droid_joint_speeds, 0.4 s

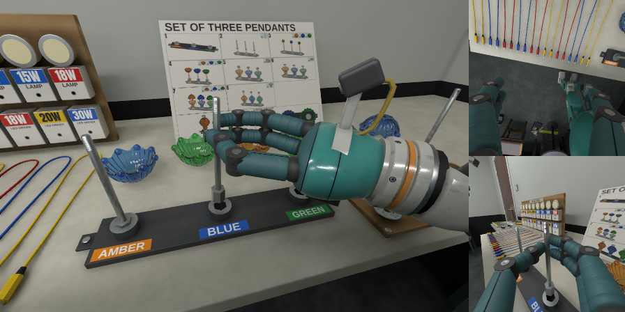R joints 1 38 -24 133 45 -12 75, 387 -76 144, 70 71 1, 71 -70 0, 3, tips 0 -10 145, 12 11 146, -12 11 147. L joints 11 125 10 117 -55 82 -55, 335 372 292, 0 0 -100, 7 -100 0, 126, tips 0 75 145, 12 -74 147, -12 -74 147. Torso joints 470. Base. Head -18 32. Camera 193 -28 241, 80 -26 -53, -31 -95 0

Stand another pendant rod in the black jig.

[-0.08, -0.18, 0.06, 0.04, -0.14, -0.14, -0.02, 1.00, 0.000, 0.000, 0.000, 0.000, 0.000, 0.000, 0.000, 0.000, 0.000, 0.01, 0.00, 0.00, 0.00, 0.00, 0.00, 0.00, 0.00, 0.000, 0.000, 0.000, 0.000, 0.000, 0.000, 0.000, 0.000, 0.000, 0.000, 0.000, 0.000, 0.000, 0.00, 0.00]
